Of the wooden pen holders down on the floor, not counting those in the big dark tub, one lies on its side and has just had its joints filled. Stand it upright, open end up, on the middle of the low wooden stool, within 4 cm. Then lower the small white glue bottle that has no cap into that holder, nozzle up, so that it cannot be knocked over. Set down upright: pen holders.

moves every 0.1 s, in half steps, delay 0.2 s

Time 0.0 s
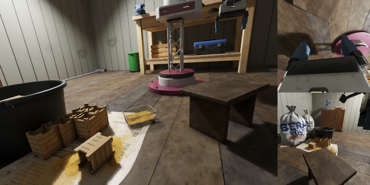C517 R613487426500600500410500543094e606286468

hold
R483504493
R460512481500498500500
R431522467500492500500
R406532456500484500500
R392536448500472500500
R385538447500462500500
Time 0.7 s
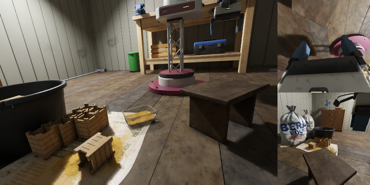C517 R603490421500600500408500539094e601288466

R386536445500450500500
R390536447499442502500
R395536450499436502500
R400536453500436500500
R404534455500436500500
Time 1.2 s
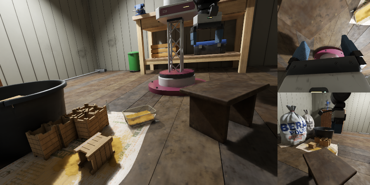C517 R574499407500600500400500498094e580299457

R404534455499434502500
R406534456499434502500
R407534454498436499500
R407536454498436499500
R406536456499436502500
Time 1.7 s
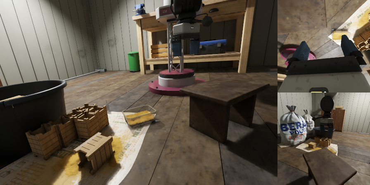C517 R549509395500600500418500443094e562311450

R406536456499436502500
R407538457499434502500
R408538455500434500500
R407538457500436500500
R408538455499436502500e450564496
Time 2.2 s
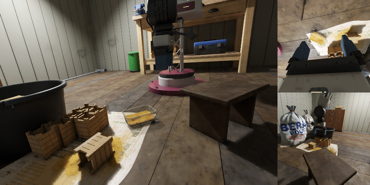C517 R524518383500600500464500407094e546325446

R407542457499436502500
R408542455500436500500
R409544458498436499500
R407546454497436501500
R402550454499436502500
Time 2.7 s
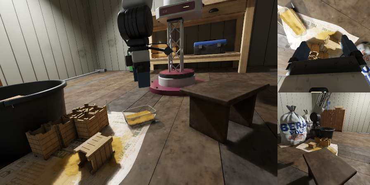C517 R500529371500600501522501402094e532342444

R402552454499444502500e457596504
R409552458500456500500e461598509
R417550460500464500500
R422548463497474501500
R429548464497482501500
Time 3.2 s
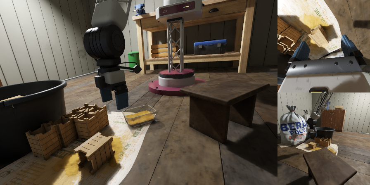C517 R475542359500600501565500424094e520365443

R432548466499488502500
R437548469500492500500
R443548471e483598511
R452542476e485586510
R462536482e490568506
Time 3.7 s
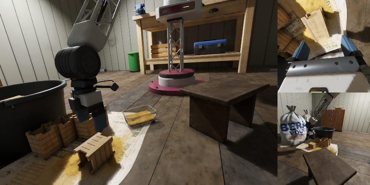C517 R457555350501600501575500434094e511389444

R477520488
hold
R499500497
hold
hold
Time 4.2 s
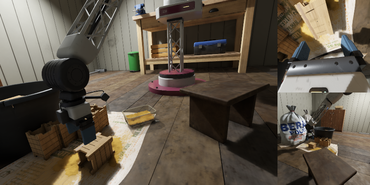C517 R450561347500600500575500434094e509404445

hold
R503522506503498499500
R504546514504494497500
R507568520508494493500
R505566516509496491500e506594519
R508560515508500493500e507584517
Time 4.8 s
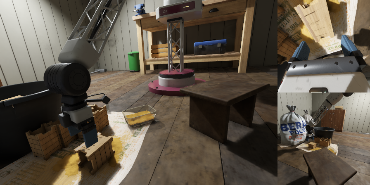C517 R451566349501600502576500435094e509409446

R505548512507500495500e508568515
R504534505505500496500e520586531
R503532506504500497500e532616554
R505530507503500499500e528596545
R505526507501500498500e514556521
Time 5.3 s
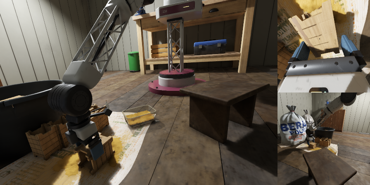C517 R452579352507599509577500437094e511431451

R504524505
R502524505500500500500
R501516503
hold
hold
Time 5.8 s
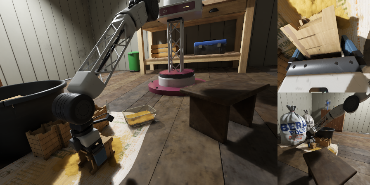C517 R453586353508599511577500437094e515447458

hold
hold
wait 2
R499502497
hold
R500502500
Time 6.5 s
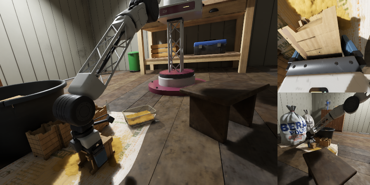C517 R453587353508599511577500437094e515448458

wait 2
R500500500500500500460
R500500500500500500460
R500500500500500500460
hold
R500500500500500500460
R500500500500500500460
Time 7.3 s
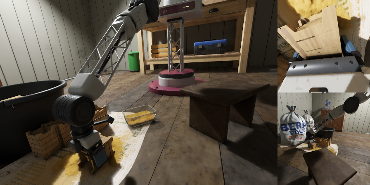C517 R453587353508599511577500437083e515448458

R500500500500500500490
R500500500500500500490
R500500500500500500490
hold
hold
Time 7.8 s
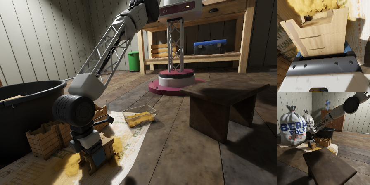C517 R453587353508599510577500437076e515448458

hold
hold
R498480499
R498456499
R499440497500502500500e495432493
R506442501501504498500e498434495
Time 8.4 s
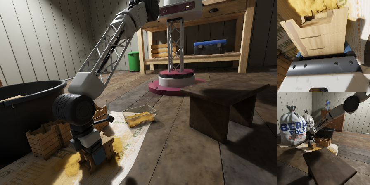C517 R453585353508599510577500437076e515447457

R510444503501506498500e498432495
R508442502501508498500e498428495
R508442502500508500500e500430496
R514446503500514500500
R524450506500522500500e502416488
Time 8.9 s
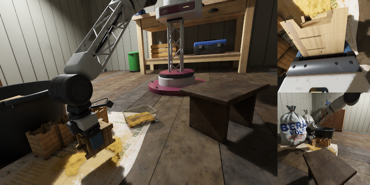C517 R454570354509599510574500433076e514428456

R530454507500526500500e496400478
R531454505500528500500e494392469
R535454510500532500500e495390468
R542454511498538504500e499382468
R546452511498542508500e505378466
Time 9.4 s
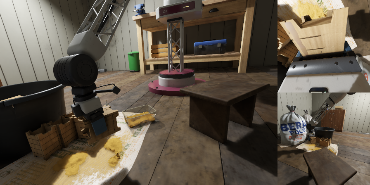C517 R461558355510599507558500419076e514405452

R554450513496550512500e511372463
R564448516496556516500e522368460
R567450518497556519500e537386470
R563454518498552520500
R560462519501550519500
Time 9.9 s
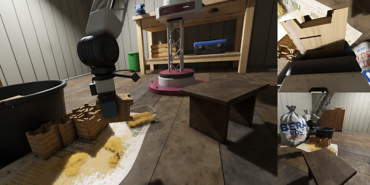C517 R475545359501600500518500402076e517372443

R556466519503548520500
R556468519505546521500
R558468520505546521500
R563466518508548523500
R571466525513550523500
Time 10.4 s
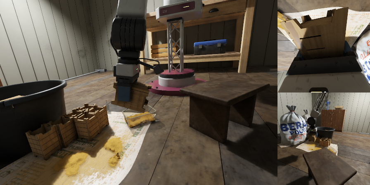C517 R491535364483599504474500403076e530356441

R586462530518546530500
R604456535526540537500
R615454539532526542500
R620454542537512545500e613502484
R623456541541504547500
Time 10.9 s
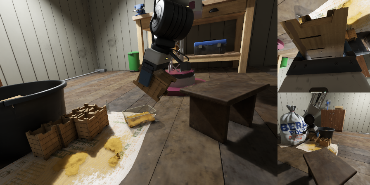C517 R513525372463588528439500421076e550349440

R623460541543502551500
R621466540545500552500
R622468539545500552500
R627474539542502548500
R629482538536502542500
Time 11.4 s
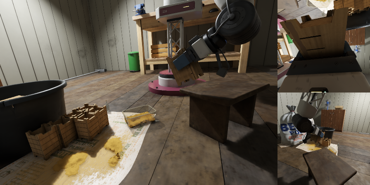C517 R544515384432549555437500422076e579353435

R631496539527502530500
R630508536517500518500e591542508
R613528534510500507500
R590546526
R557552517
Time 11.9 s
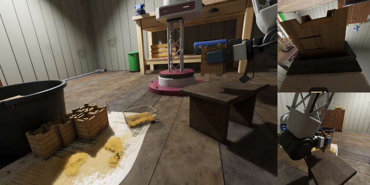C517 R577513394423514562437499422076e605365433

R529548509500502500500
R511532506
hold
hold
hold
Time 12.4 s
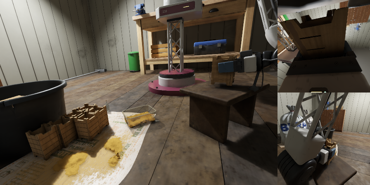C517 R588523397423513563437500423076e614376434

hold
hold
hold
R500498500
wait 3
R500502500
R500506500
R500510500
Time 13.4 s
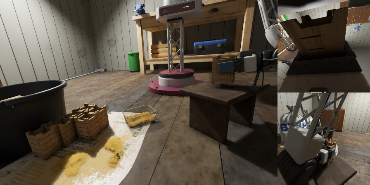C517 R588523397423514563437500423076e614376434

R500510500
R500512500
R500512500
R500512500
R500512500
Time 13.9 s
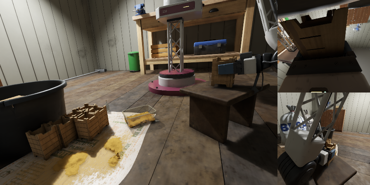C517 R588525397423514563437500423076e614378434

R500500500
hold
hold
hold
hold
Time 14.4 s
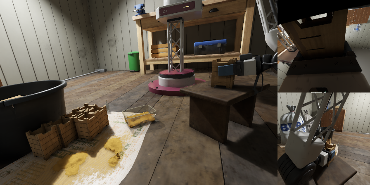C517 R588526397423514563437500423076e614379434

hold
R500500500500500500518
hold
hold
hold
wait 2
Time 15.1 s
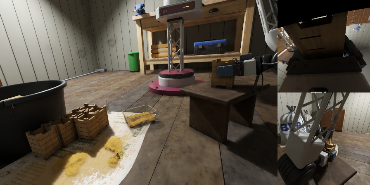C517 R588526397423514563437500423094e614379434

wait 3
R502500501
hold
hold
R500496500
R498474499
R498448499
R498426499
